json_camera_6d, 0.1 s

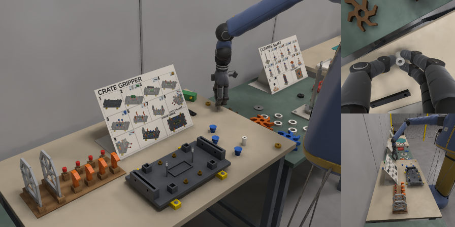R 245 -60 1861, -2 87 49, 21 49 -85, 5, tips 0 -14 174, 15 14 177, -15 13 177. Base. Camera 919, 1 -86 -50
{"arm": {"position": [0.245, -0.060, 1.861], "rotation": [0.978, -0.088, 0.188, 0.207, 0.486, -0.849], "gripper": 0.005, "thumb": [0.000, -0.014, 0.174], "index": [0.015, 0.014, 0.177], "middle": [-0.015, 0.013, 0.177]}, "base": [0.000, 0.000, 0.000]}

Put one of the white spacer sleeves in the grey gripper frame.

{"arm": {"position": [0.245, -0.060, 1.861], "rotation": [0.978, -0.087, 0.188, 0.207, 0.486, -0.849], "gripper": 0.000, "thumb": [0.000, 0.005, 0.165], "index": [0.015, -0.002, 0.170], "middle": [-0.015, -0.002, 0.170]}, "base": [0.000, 0.000, 0.000]}
